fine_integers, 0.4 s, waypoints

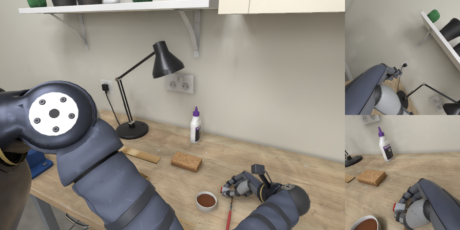R 159 -622 13, 45 59 -67, 79 -61 0, 7, tips 16 31 124, 16 63 125, 6 44 67, -10 40 59, -21 40 53. L 476 59 376, 13 -99 -10, -98 -15 16, 96, tips 15 12 123, 21 -106 124, 4 -106 125, -13 -107 122, -28 -104 102. Camera -262 -300 546, 85 -28 -45, -32 -95 -2
15925,-62204,1306,-23166,-11388,-10242,704,1556,3142,12393,1584,6301,12487,629,4391,6715,-954,3998,5891,-2121,4012,5332,47625,5881,37633,14563,-10746,11387,9600,1500,1195,12309,2112,-10563,12425,398,-10616,12531,-1257,-10692,12153,-2816,-10435,10223

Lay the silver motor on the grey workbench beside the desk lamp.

15969,-62154,4837,-23164,-11389,-10243,0,1640,3944,12193,1686,5491,12282,629,4391,6415,-954,4098,5691,-2121,4112,5132,47619,5899,37650,14562,-10742,11391,9600,1500,1195,12310,2112,-10563,12425,398,-10616,12531,-1257,-10692,12154,-2816,-10435,10223
